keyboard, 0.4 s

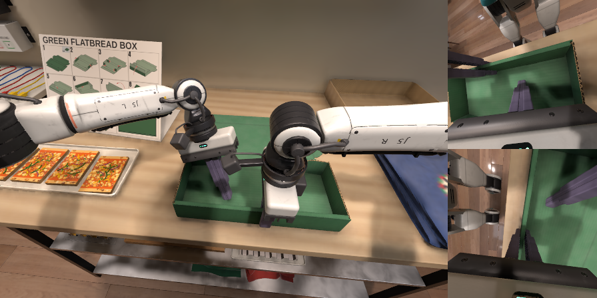R 94 430 209, 0 100 0, 10 0 100, 13. L 7 437 278, 31 89 -33, -93 35 9, 0. Base. Head 5 45. Camera 455, 0 71 71, 100 0 0

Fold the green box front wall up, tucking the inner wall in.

R> x9
